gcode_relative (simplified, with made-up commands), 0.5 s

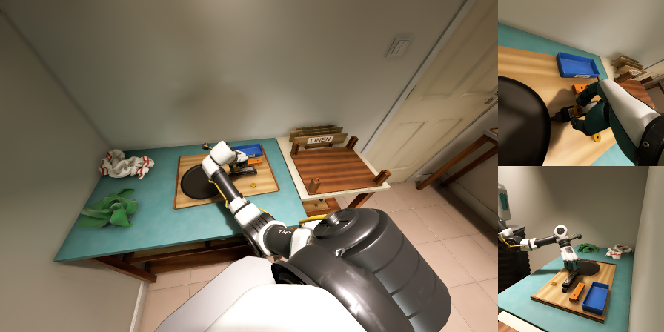R 528 -346 877, 1 1 -100, 39 -92 0, 31, tips 15 24 124, 23 70 125, 6 70 125, -10 40 66, -21 39 59. Base. Head -38 47. Camera 61 -52 1493, 53 -42 -74, -62 -79 1

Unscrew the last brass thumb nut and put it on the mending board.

G91 G1 X0.2 Y0.0 Z-1.4 A-0.2 B0.3 C-51.2 S26.5
M100 (thumb) -0.1 5.9 -1.0
M100 (index) 0.0 -1.2 0.0
M100 (middle) 0.0 -1.7 -0.9
M100 (ring) 0.0 0.0 -1.1
